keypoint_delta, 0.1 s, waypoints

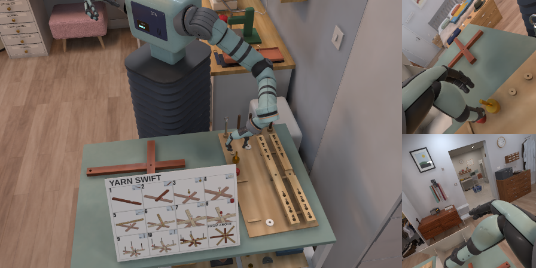R -321 590 1159, 75 42 -52, -56 -4 -83, 81, tips 13 -10 103, 18 89 104, 3 90 105. L 138 1076 977, 0 100 0, 99 0 14, 40, tips 13 -13 104, 20 -65 105, 5 -66 106. Base. Camera 1185, 0 72 70, 100 1 0

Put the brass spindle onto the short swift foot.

R500500500501500499500500500 L499522499497499499506499500t500499500i500500500m500500500 B500500499
